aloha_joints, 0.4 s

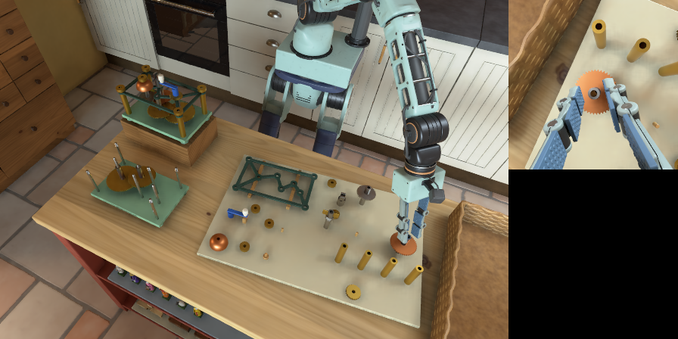R joints -40 51 2 76 1 32 -6, 554 464 932, 25 26 -93, 72 -69 0, 29. Torso joints 403. Base. Camera 1118 289 1703, -58 -26 -77, -43 90 1
[-0.694, 0.887, 0.028, 1.335, 0.024, 0.555, -0.113, 0.21, 0.403, 0.000, 0.000, 0.000]

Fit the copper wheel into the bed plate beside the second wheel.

[-0.693, 0.926, 0.030, 1.336, 0.023, 0.515, -0.114, 0.21, 0.403, 0.000, 0.000, 0.000]
